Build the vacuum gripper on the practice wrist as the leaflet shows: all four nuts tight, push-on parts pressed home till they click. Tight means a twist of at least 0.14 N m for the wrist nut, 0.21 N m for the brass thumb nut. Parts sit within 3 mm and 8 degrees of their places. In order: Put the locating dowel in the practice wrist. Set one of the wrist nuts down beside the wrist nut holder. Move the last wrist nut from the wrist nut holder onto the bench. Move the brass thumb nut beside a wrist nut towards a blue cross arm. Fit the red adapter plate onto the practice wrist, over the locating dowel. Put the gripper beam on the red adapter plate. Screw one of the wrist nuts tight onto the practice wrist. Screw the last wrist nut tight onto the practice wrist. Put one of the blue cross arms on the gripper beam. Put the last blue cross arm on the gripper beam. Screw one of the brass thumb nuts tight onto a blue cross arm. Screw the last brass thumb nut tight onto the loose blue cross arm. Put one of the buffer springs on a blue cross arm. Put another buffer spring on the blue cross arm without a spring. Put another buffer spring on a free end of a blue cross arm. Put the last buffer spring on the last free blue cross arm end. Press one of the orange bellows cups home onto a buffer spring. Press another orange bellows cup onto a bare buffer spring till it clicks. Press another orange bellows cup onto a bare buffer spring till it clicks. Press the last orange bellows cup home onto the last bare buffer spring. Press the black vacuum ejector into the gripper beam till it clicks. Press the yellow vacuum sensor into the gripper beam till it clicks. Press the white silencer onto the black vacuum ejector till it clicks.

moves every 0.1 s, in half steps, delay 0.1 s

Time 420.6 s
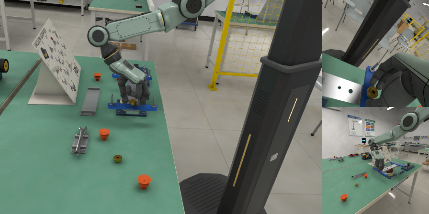C528 R484623494504600499598496481031t519532649i531581650m508581650r487549579e526534522

Rt500504500i500496500m500495500
Rt500499500i500496500m500495500
Ri500496500m500499500
Rt501506499i500499500m500497499
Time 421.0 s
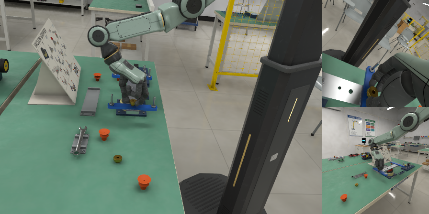C528 R485623495504600499598496481023t519534649i531576650m508576650r487549579e526534522

Rt501514497i499496499m500494498r500500497
Rt502520494i498493497m499491496r500500496
R500500500500506500500t502519494i498491497m499490496
R500500500500530500500t502519494i499490497m499489495r500500497
R501500502500552500500r500500497
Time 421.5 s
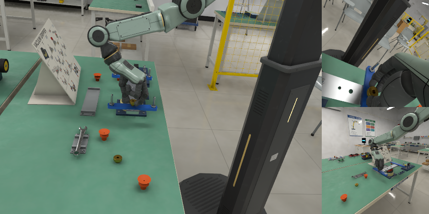C528 R484623495504600499597496476019t520537648i530576650m508575650r487549576e528537524

R501500502500560500500m500490496r500500497
R501500502500562500500r500501497
R501500502500564500500r500501497
R501500502500564500500
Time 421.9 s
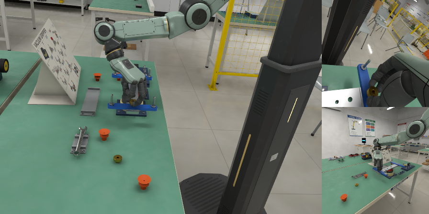C528 R484623495503600498580496440019t519537648i531575650m508574650r487549572e535546531

R501500502500562500500r500501497
R503500501498562501500
R503500501498562501500
R503500501500562500500r500501499
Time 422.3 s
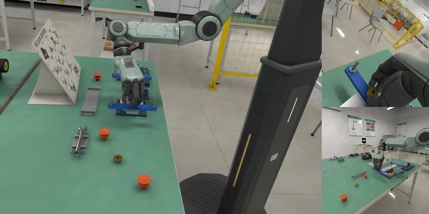C528 R485623495502600497542496409019t519537648i531575650m508574650r487550569e549557538

R503502501500562500500
R503502501501562502500
R502502499501562502500
R502502499500562500500
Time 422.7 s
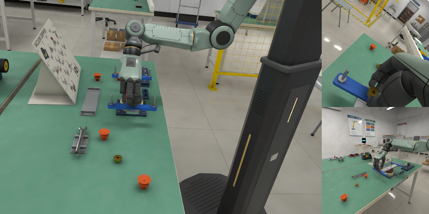C528 R485623495500600497489497401019t518537648i531575650m508574650r487551568e569566542

R502502499500562500500
R502502499501564502500
R502502499501562502500
R503502498501558502500
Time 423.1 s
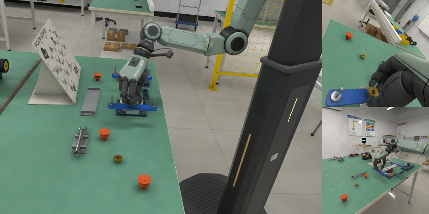C528 R485623495499600497444497417019t518537648i531575650m508574650r487551568e584569544

R502504499501556502500
R501504497501554502500
R501504497503552501500
R501504497503550501500t505520494
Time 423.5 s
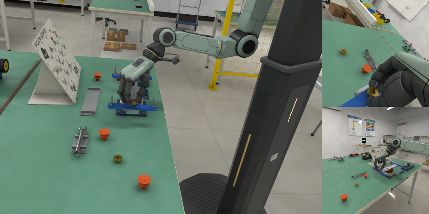C528 R485623495497600497417496444019t518537648i531575649m508574650r487551568e590570544

R502504499503550501500
R502504499502550499500
R501504497502550499500
R501504497503552501500
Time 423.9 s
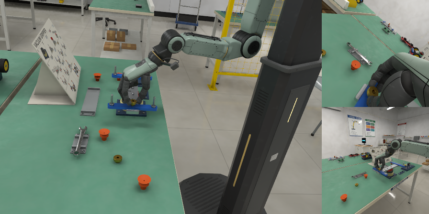C528 R485623495496600499402496479018t519537648i531575650m508574650r487551568e593570544

R501504497503554501500
R501504497502558499500
R501504497502560499500
R499504498503562498500
